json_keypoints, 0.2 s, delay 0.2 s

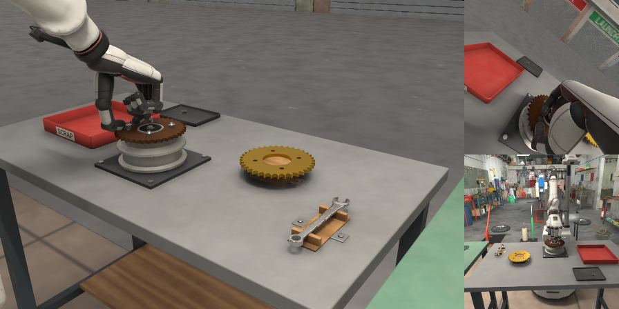R 527 35 85, 1 1 -100, 100 8 1, 8, tips 24 46 154, 25 88 157, 9 62 105, -14 57 93, -31 56 85. Base. Camera 18 -751 409, 66 64 -39, 69 -73 -1
{"arm": {"points": [526.3, 33.6, 204.5, 513.5, 33.8, 84.4, 541.5, 36.0, 84.7], "thumb": [24.4, 45.6, 154.1], "index": [24.8, 88.0, 156.8], "middle": [9.2, 62.1, 104.9], "ring": [-14.1, 57.1, 93.3], "little": [-30.6, 55.8, 84.6]}, "base": [0.0, 0.0, 0.000]}

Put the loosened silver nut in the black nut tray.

{"arm": {"points": [525.1, 34.9, 204.2, 513.4, 37.7, 84.0, 541.0, 33.8, 84.5], "thumb": [24.5, 45.7, 154.1], "index": [24.8, 87.7, 156.6], "middle": [9.2, 62.3, 104.6], "ring": [-14.2, 57.5, 93.0], "little": [-29.9, 56.0, 84.2]}, "base": [0.0, -0.1, 0.000]}
